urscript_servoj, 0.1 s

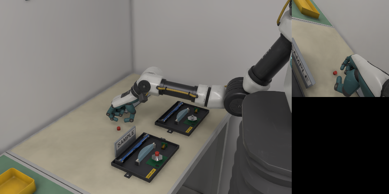R joints 19 12 77 19 -55 -14, 561 -301 833, 8 -1 -100, 99 15 8, 11, tips 18 28 106, 18 65 108, 6 43 74, -10 40 66, -22 39 60. Torso joints 433. Base. Camera 217 608 1477, 23 -85 -48, -97 -25 -1
servoj([0.3262, 0.2011, 1.3481, 0.3289, -0.9635, -0.2407])
rq_move(226)
set_thumb([0.018, 0.028, 0.106])
set_index([0.018, 0.065, 0.108])
set_middle([0.006, 0.043, 0.074])
set_ring([-0.010, 0.040, 0.066])
set_little([-0.022, 0.039, 0.060])
set_torso([0.433])
set_base([0.000, 0.000, 0.0000])

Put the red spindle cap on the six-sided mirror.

servoj([0.3847, 0.1921, 1.2597, 0.3550, -0.9769, -0.2896])
rq_move(227)
set_middle([0.006, 0.044, 0.073])
set_ring([-0.010, 0.040, 0.065])
set_little([-0.021, 0.039, 0.060])
set_base([0.000, 0.000, 0.0003])
